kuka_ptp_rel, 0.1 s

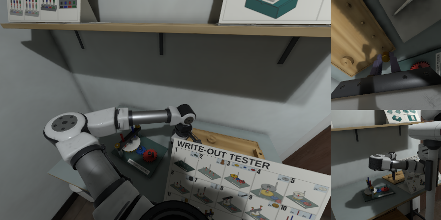R joints -66 102 89 132 81 83 54, 595 -3 962, 0 1 -100, -87 50 0, 21. Torso joints 671. Base. Camera 255 15 1474, 77 14 -63, 17 -98 0

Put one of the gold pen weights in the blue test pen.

PTP_REL {A1 -2.69, A2 0.35, A3 -1.58, A4 -0.87, A5 -1.34, A6 1.13, A7 3.30}
GRIP(0.1)
